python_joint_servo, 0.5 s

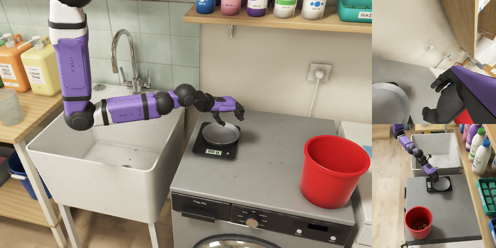R joints -28 -14 113 -9 -40 2, 373 256 1002, 29 22 -93, 76 54 36, 45, tips 15 17 122, 21 78 123, 4 77 123, -13 78 120, -28 79 107. Torso joints 464. Camera 476 -692 1651, -23 78 -58, 96 26 -2
arm.servo_j([-0.486, -0.252, 1.975, -0.154, -0.705, 0.033])
arm.gripper.move(0.045)
arm.move_thumb(0.015, 0.017, 0.122)
arm.move_index(0.021, 0.078, 0.123)
arm.move_middle(0.004, 0.077, 0.123)
arm.move_ring(-0.013, 0.078, 0.120)
arm.move_little(-0.028, 0.079, 0.107)
torso.move(0.464)

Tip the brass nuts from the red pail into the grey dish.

arm.servo_j([-0.317, -0.031, 1.899, -0.145, -0.865, 0.052])
arm.gripper.move(0.044)
arm.move_thumb(0.015, 0.018, 0.122)
arm.move_index(0.021, 0.077, 0.123)
arm.move_middle(0.005, 0.076, 0.123)
